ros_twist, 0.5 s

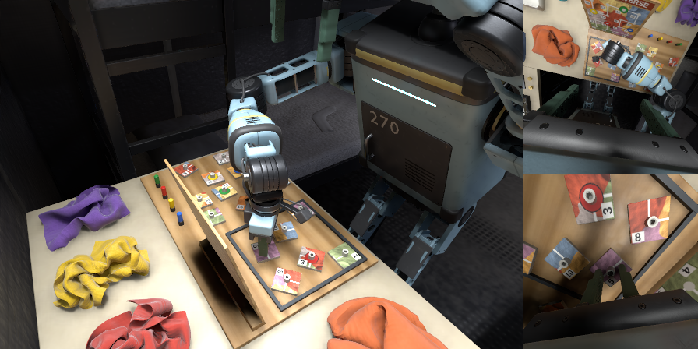R 496 -12 36, 0 0 -100, 71 70 0, 28. L 432 -19 479, 0 0 -100, 0 -100 0, 110. Base. Camera 786 416 637, -43 -67 -61, -84 54 1

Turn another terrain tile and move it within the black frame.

right_twist: {linear: {x: 0.000, y: 0.000, z: -0.001}, angular: {x: 0.00, y: 0.00, z: 0.00}}
right_gripper: {position: 0.009}
left_twist: {linear: {x: 0.000, y: 0.000, z: 0.000}, angular: {x: 0.00, y: 0.00, z: 0.00}}
left_gripper: {position: 0.110}
cmd_vel: {linear: {x: 0.000, y: 0.000}, angular: {z: 0.000}}
